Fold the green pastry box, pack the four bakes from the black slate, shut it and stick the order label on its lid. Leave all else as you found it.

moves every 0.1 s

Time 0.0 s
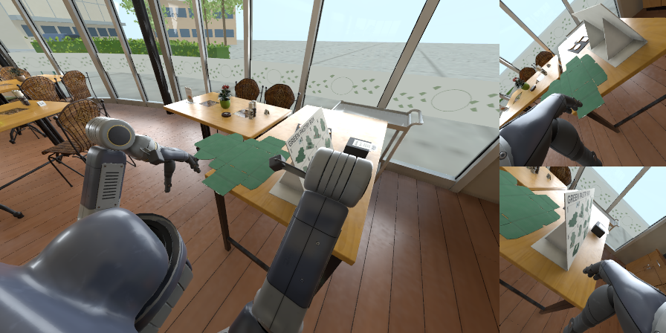C538 R543589319500600500558500581096t515488623i521606624m504606625r487607622l472604602e495590252 L445593353500600500442500418096t515512623i521394624m504394625r487393622l472396602e406603294 E536538

R500499499 L500499499
R500498499 L500498499
R500495498e500495500 L501494498e500496500
R501490498e500490499 L501489498e500491499
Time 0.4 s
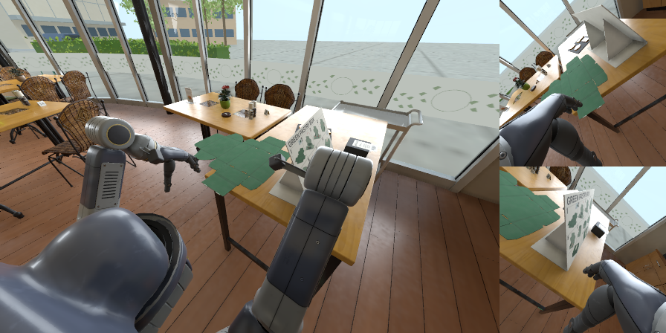C538 R543589319500600500558500581096t515488623i521606624m504606625r487607622l472604602e495590252 L445592353500600500442500418096t515512623i521394624m504394625r487393622l472396602e406603294 E536538

R501485498e500486499 L500485499e501486499
R500481498e500482500 L500481499e501482499
R500477499e500478500 L501477498e500479500
R500474499e500476502 L501474498e499476502
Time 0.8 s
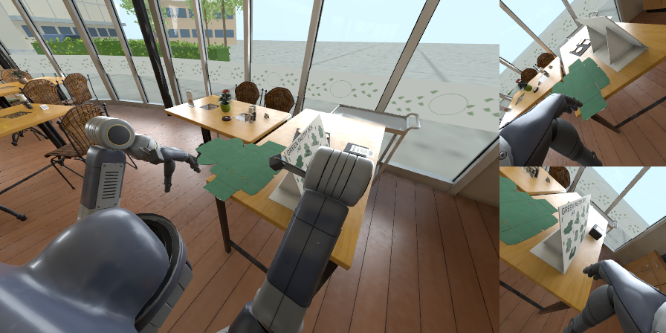C538 R543588319500600500558500581096t515488623i521606624m504606625r487607622l472604602e495591252 L445592353500600500442500418096t515512623i521394624m504394625r487393622l472396602e406604294 E536538

R500474499e500476502 L500473499e498475503
R500477498e500478501 L500476499e499478501
R501479498e500480500 L500479499e500480500
R501479499e500480500 L500479498e500481500
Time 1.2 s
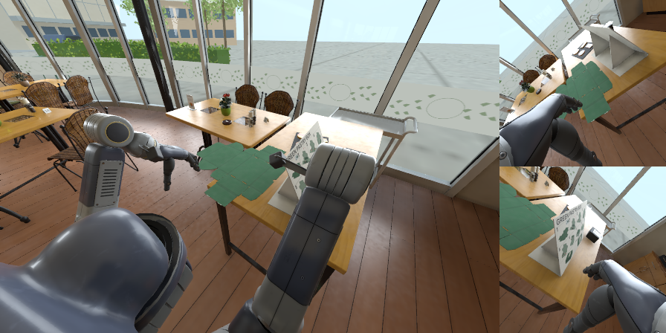C538 R543587319500600500558500581096t515488623i521606624m504606625r487607622l472604602e495590253 L445591353500600500442500418096t515512623i521394624m504394625r487393622l472396602e405602295 E536538

R500480499e500480500 L500480498e500481499
R500480499e500480500 L500480499e500481500
R500480498e500481500 L500480499e500481500
R501481498e500482500 L501480498e500482500
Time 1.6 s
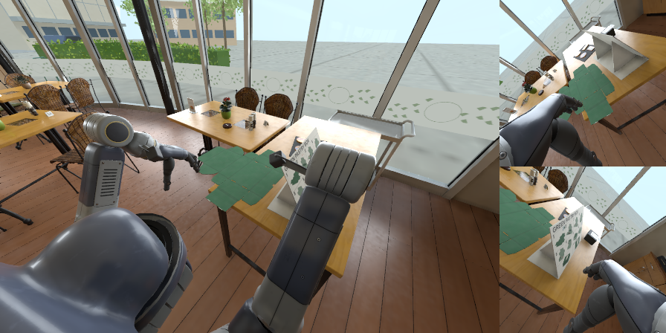C538 R543587319500600500558500581096t515488623i521606624m504606625r487607622l472604602e495590253 L445591353500600500442500418096t515512623i521394624m504394625r487393622l472396602e405602295 E536538

R501482498e500482499 L501481498e501482499
R500480499e500480499 L500480498e501481499
R500478499e500479500 L500479499e500480499
R500479498e500479500 L500478499e500479500
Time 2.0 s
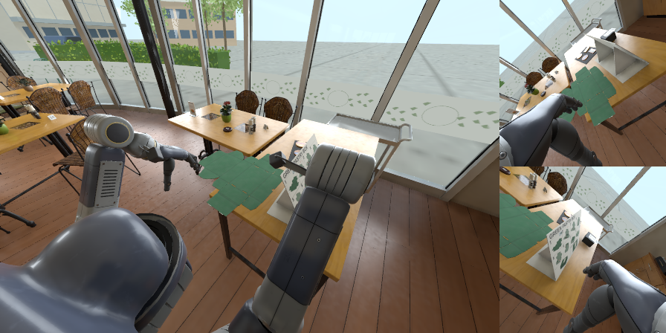C538 R543587319500600500558500581096t515488623i521606624m504606625r487607622l472604602e495590253 L445591353500600500442500418096t515512623i521394624m504394625r487393622l472396602e406603295 E536538

R500479498e500480500 L500478498e500480500
R500480498e500480500 L500479498e500481500
R501481499e500481500 L501481498e500481499
R501480499e500480500 L501480499e500481499
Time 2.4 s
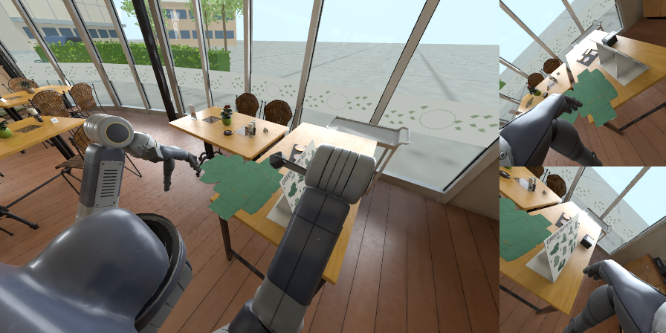C538 R543588319500600500558500581096t515488623i521606624m504606625r487607622l472604602e495590252 L445591353500600500442500418096t515512623i521394624m504394625r487393622l472396602e405603295 E536538

R500479498e500480500 L500479499e500480500
R500479498e500480500 L500479498e500481500
R500479498e500480500 L500479498e500481500
R500481498e500481499 L500481498e501482499
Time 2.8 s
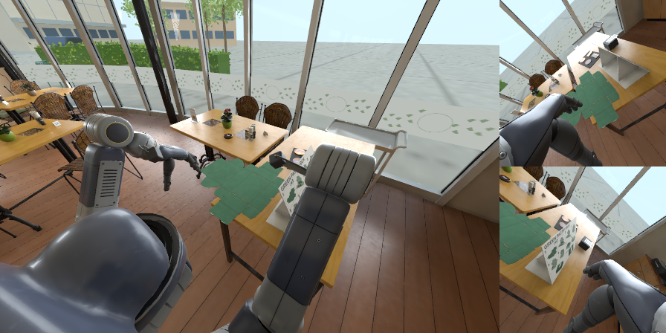C538 R543587319500600500558500581096t515488623i521606624m504606625r487607622l472604602e495590252 L445591353500600500442500418096t515512623i521394624m504394625r487393622l472396602e406603295 E536538

R501486498e500484497 L500485499e502485497
R501491499e500489498 L501490499e502490497
R500495499 L501495498
hold
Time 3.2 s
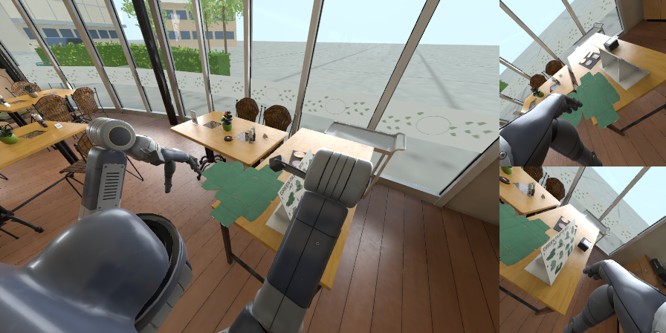C538 R543589319500600500558500581096t515488623i521606624m504606625r487607622l472604602e495590252 L445593353500600500442500418096t515512623i521394624m504394625r487393622l472396602e406603294 E536538

hold
hold
hold
E496501
E477508
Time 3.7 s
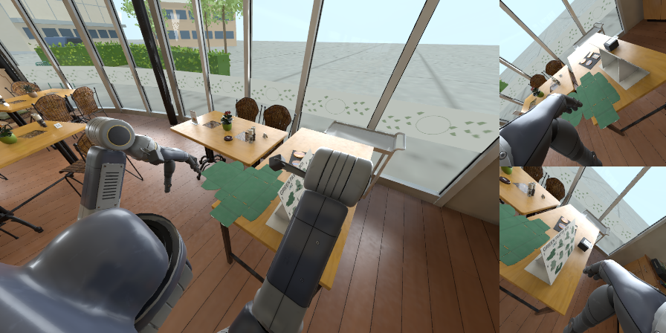C538 R542589319500600500558500582096t515488623i521606624m504606625r487607622l472604602e495590252 L444593353500600500442500418096t515512623i521394624m504394625r487393622l472396602e406603294 E535538

E446519
E414531
E392538
E389539
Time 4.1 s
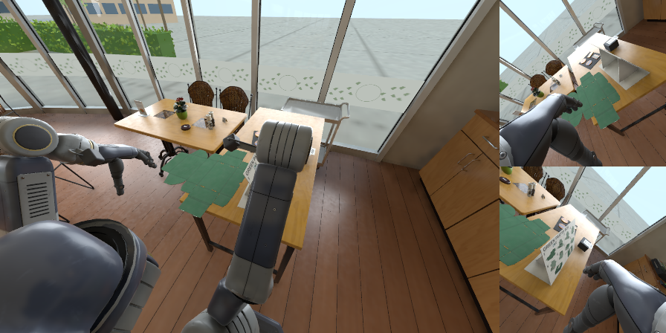C544 R513587329500600500530500595096t515488623i521606624m504606625r487607622l472604602e488588250 L409591331500600500470500405096t515512623i521394624m504394625r487393622l472396602e391601263 E517544

R501499498 E404534
E435523
hold
hold
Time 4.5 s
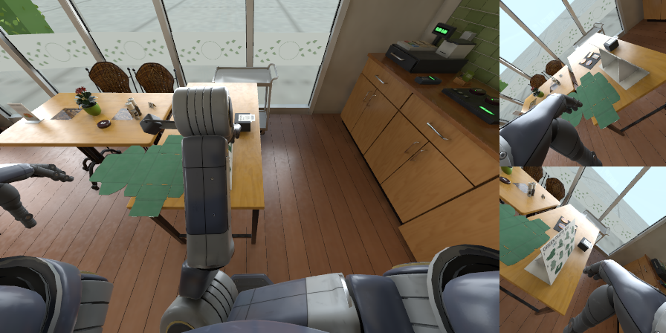C551 R479584329500600500497500600096t515488623i521606624m504606625r487607622l472604602e482585247 L381588297500600500504500400096t515512623i521394624m504394625r487393622l472396602e386598226 E498551

hold
hold
hold
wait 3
R500498499501500500500
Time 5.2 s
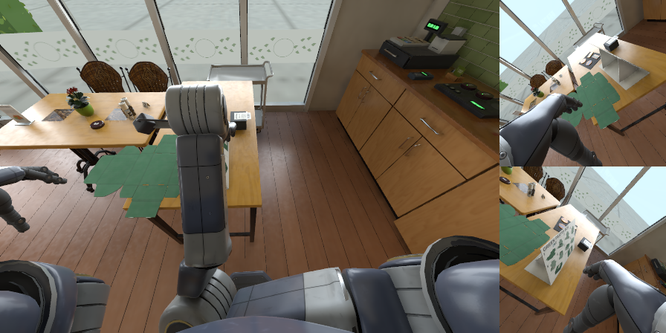C551 R478584329500600500495500600096t515488623i521606624m504606625r487607622l472604602e482585247 L380588295500600500505500400096t515512623i521394624m504394625r487393622l472396602e386598225 E497552

R499496500502499500500
R497494501502498501500
R495491501503497501500e501502506
R493489501504497500500e501503506
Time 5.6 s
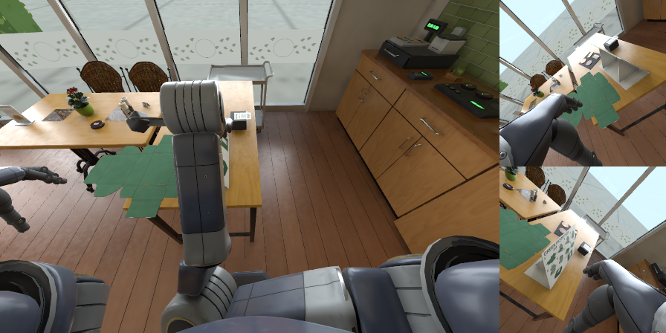C551 R475581330500600504492496600096t515488623i521606624m504606625r487607622l472604602e482586248 L380588295500600500505500400096t515512623i521394624m504394625r487393622l472396602e386598225 E497552

R492488502505497500500e501501505
R490485502506496501500e501501506
R488483501506495500500e501502508
R487482501507494500500e501502509
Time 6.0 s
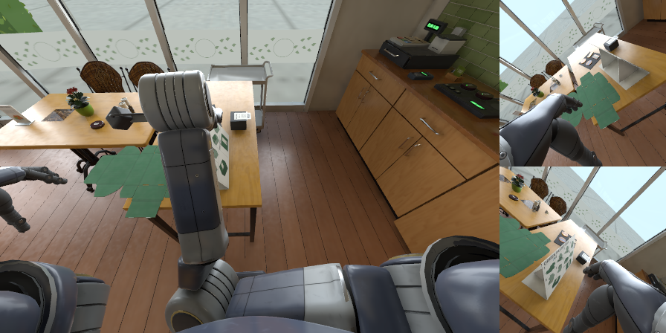C551 R470575331499599513485487598096t515488623i521606624m504606625r487607622l472604602e483586251 L380589295500600500505500400096t515512623i521394624m504394625r487393622l472396602e386599225 E497552

R485481501508494500500e501501508
R483480500508493500500e501501509
R482479498509492499500e502501511
R481478497509492498500e502502511
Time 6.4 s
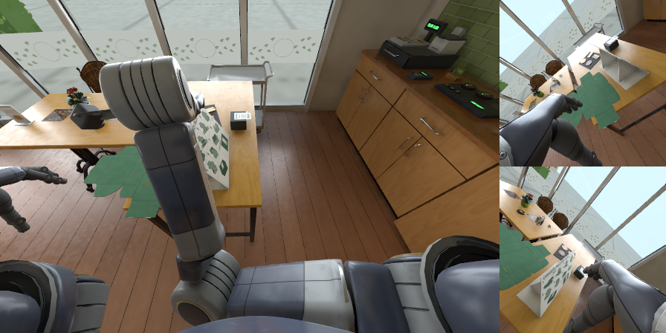C551 R463567332499597524475477594096t515488623i521606624m504606625r487607622l472604602e483587255 L380588295500600500505500400096t515512623i521394624m504394625r487393622l472396602e386598224 E497552

R479479495510492498500e502502512
R478480494510491497500e503503513
R477481492510490496500e504502514
R476483491510490495500e504502514
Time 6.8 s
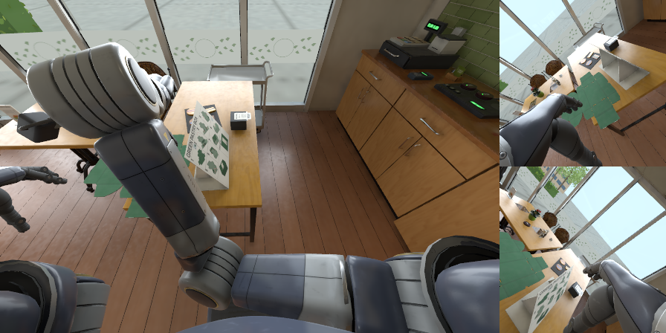C551 R451557330500592540459463584096t515488623i521606624m504606625r487607622l472604602e485588261 L380589295500600500505500400096t515512623i521394624m504394625r487393622l472396602e386599224 E497552

R474487489511490494500e504502515
R473490487511489494500e505503516
R474494487510489492500e506502516
R474499486510490490500e506501517
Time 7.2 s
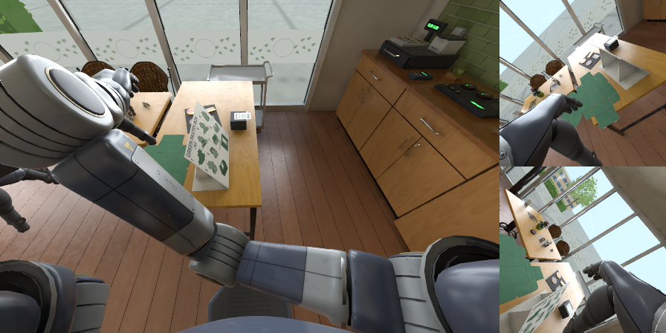C551 R439553325503584555442457569096t515488623i521606624m504606625r487607622l472604602e487589267 L380589295500600500505500400096t515512623i521394624m504394625r487393622l472396602e386599225 E497552

R473504485509490490500e507502517
R474509486509490488500e507501518
R476515488509490487500e508501518
R478522489508491486500e509501518
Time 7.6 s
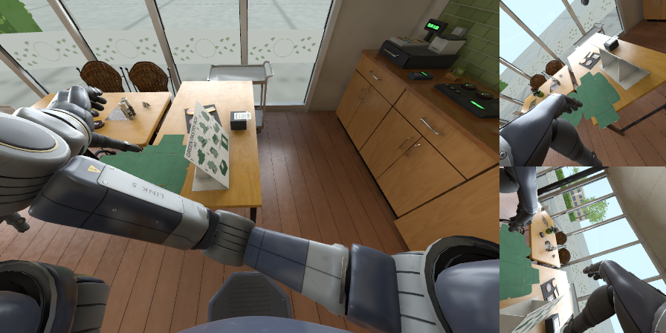C551 R427558320510574567424462553096t515488623i521606624m504606625r487607622l472604602e490589275 L380588295500600500505500400096t515512623i521394624m504394625r487393622l472396602e386598225 E497552

R481528491507492484500e509500518
R484534494507492483500e510500518
R488539497506493482500e511500518
R493545501505495481500e511499518
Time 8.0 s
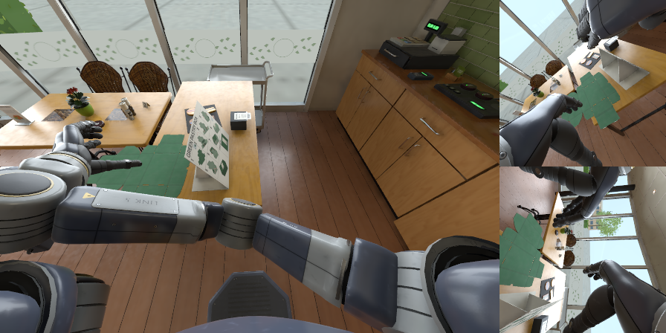C551 R420574319522562576411480541096t515488623i521606624m504606625r487607622l472604602e495590284 L380589295500600500505500400096t515512623i521394624m504394625r487393622l472396602e386598224 E497552

R498550506504496480500e511499518
R504550512505497479500e512499517
R508528524518493477500e517502519
R508497532535485472500e522507520
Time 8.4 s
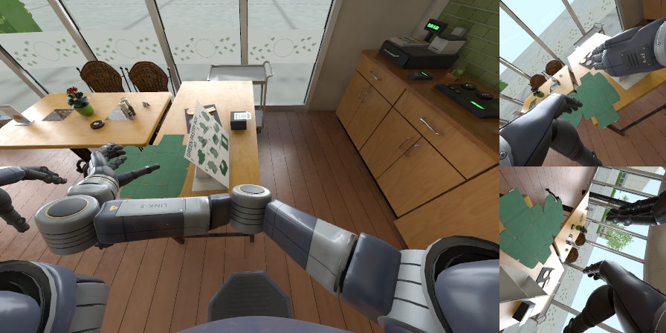C551 R422589328532532589405505532096t515488623i521606624m504606625r487607622l472604602e501590292 L380588295500600500505500400096t515512623i521394624m504394625r487393622l472396602e386598225 E497552

R506481527543481467500e526511519
R502480515545482464500e527511517
R499483504547483463500e529510517
R499484498549484463500e536510519
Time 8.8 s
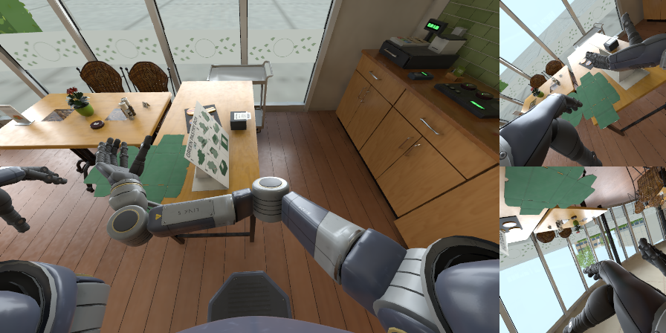C552 R421579334507463593409536521096t515488623i521606624m504606625r487607622l472604602e514595300 L380588295500600500505500400096t515512623i521394624m504394625r487393622l472396602e386598224 E497552

R501489492549484463500e543510519
R503500483549485463500e547510517
R497505476544484469500e539506512
R483498479529482479500e519497509
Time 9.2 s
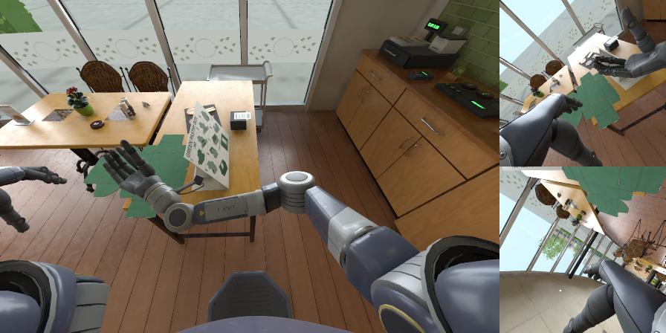C552 R417576325451421537430561538096t515488623i521606624m504606625r487607622l472604602e532599307 L380588295500600500505500400096t515512623i521394624m504394625r487393622l472396602e386598224 E497552

R473490484518481486500e504489508
R472489486514481487500e499488507
R476494487513481487500e499487507
R482497487512482487500e499487507
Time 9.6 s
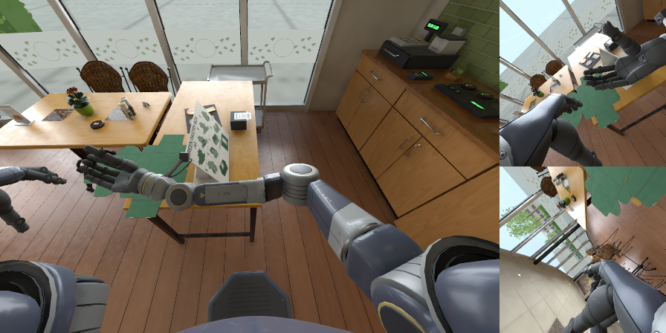C551 R405574318432427507433566533096t515488623i521606624m504606625r487607622l472604602e534594310 L380588295500600500505500400096t515512623i521394624m504394625r487393622l472396602e386598224 E497552

R487500488512483485500e499488506
R491502488512483485500
R495506489511484485500
R499510490511485484500
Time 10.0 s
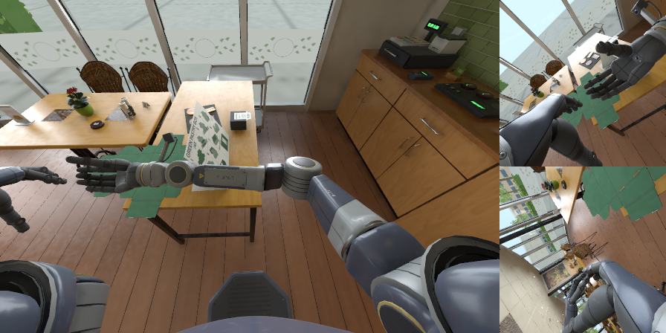C552 R400578311418449473443576529096t515488623i521606624m504606625r487607622l472604602e534590312 L380588295500600500505500400096t515512623i521394624m504394625r487393622l472396602e386598224 E497552

R503510492511486483500e500486506
R508512495510486483500e499490504
R512513496509487484500e499489504
R515512497508488484500e499489504
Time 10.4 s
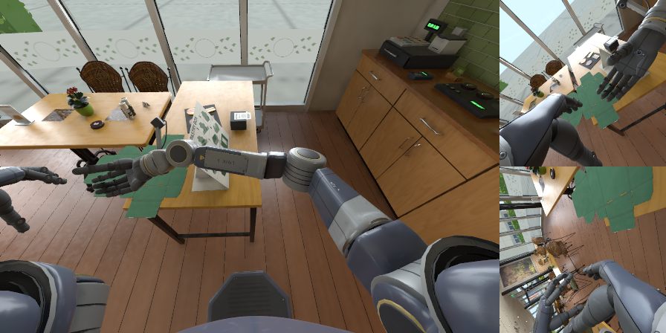C552 R403585309417476450457585531096t515488623i521606624m504606625r487607622l472604602e535584315 L380589295500600500505500400096t515512623i521394624m504394625r487393622l472396602e386599224 E497552

R517513498508488483500e498490503
R520512501507489484500e498488504
R522511501506489484500e499489503
R525510503506490484500e499492502
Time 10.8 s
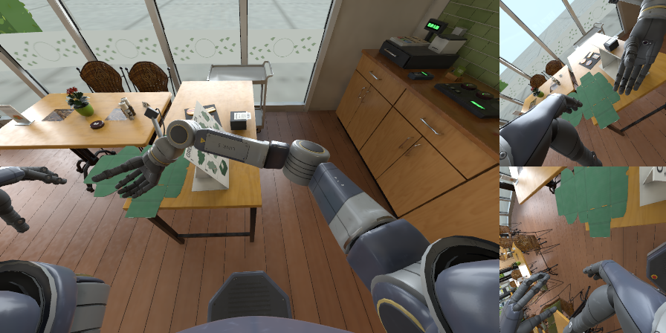C552 R413591309424503435474590534096t515488623i521606624m504606625r487607622l472604602e535579317 L380588295500600500505500400096t515512623i521394624m504394625r487393622l472396602e386598224 E497552

R526508503505491485500e499492502
R527507504504492485500e500491502
R526506504507491486500e497489502
R518508504516486487500e488485500
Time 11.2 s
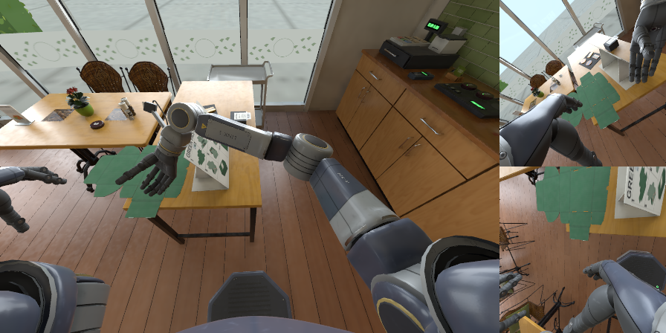C552 R424596311436526427489590541096t515488623i521606624m504606625r487607622l472604602e535576318 L380588295500600500505500400096t515512623i521394624m504394625r487393622l472396602e386598224 E497552

R510509505525481489500e480482498
R507506506527480489500e477479497
R507502508525481489500e478478496
R509498509522483489500e480481495
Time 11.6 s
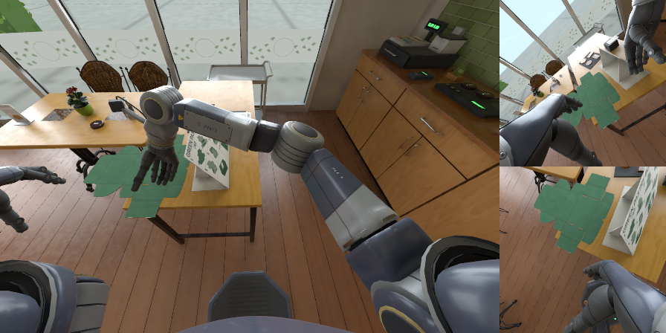C552 R429599315466563430487571570096t515488623i521606624m504606625r487607622l472604602e527566317 L380588295500600500505500400096t515512623i521394624m504394625r487393622l472396602e386598224 E497552

R510495510519485489500e482485493
R510493510517486490500e483487493
R509492508515487490500e486484494
R508491507513489491500e486487495
